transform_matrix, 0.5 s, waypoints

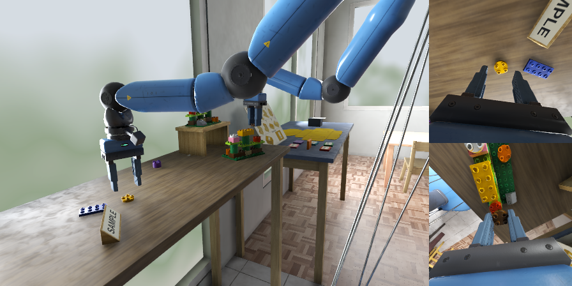R 563 -160 1043, 1 0 -100, 96 -29 1, 30. L 589 447 958, 0 0 -100, 26 97 0, 50. Base. Camera -14 792 1198, 63 -75 -21, -77 -64 -4
right matrix: 0.286 0.958 0.009 0.563 0.958 -0.286 0.001 -0.160 0.004 0.008 -1.000 1.043; gripper: 0.030
left matrix: -0.966 0.258 0.001 0.589 0.258 0.966 -0.003 0.447 -0.001 -0.003 -1.000 0.958; gripper: 0.050
base: 0.000 0.000 0.000

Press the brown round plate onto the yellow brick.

right matrix: 0.252 0.968 0.005 0.565 0.968 -0.252 0.005 -0.095 0.007 0.004 -1.000 1.043; gripper: 0.000
left matrix: -0.966 0.258 0.002 0.589 0.258 0.966 -0.003 0.447 -0.002 -0.003 -1.000 0.958
